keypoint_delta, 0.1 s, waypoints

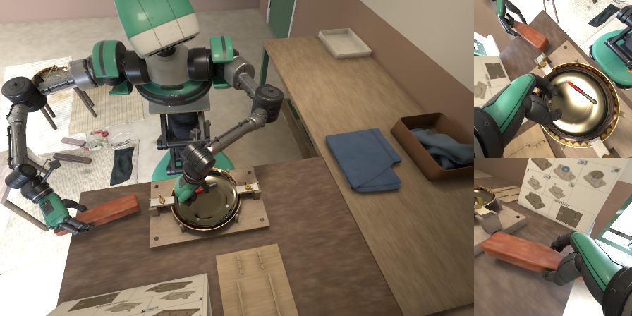R -474 768 319, 45 88 12, 42 -9 -90, 42, tips 15 16 125, 23 74 125, 7 72 125, -10 43 56, -22 42 51. L -104 682 375, 38 92 12, 91 -39 11, 31, tips 15 -25 124, 23 -70 125, 6 -71 125, -10 -40 66, -21 -39 59. Base. Camera 796, 2 80 60, 100 -2 0

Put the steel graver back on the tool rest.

R500499500507498487495500514t504536490i498483496m498483493r500500500l501499501 L506507528486510457501499494t500497499i500502499m500502499r500500500l500500500 B500500500
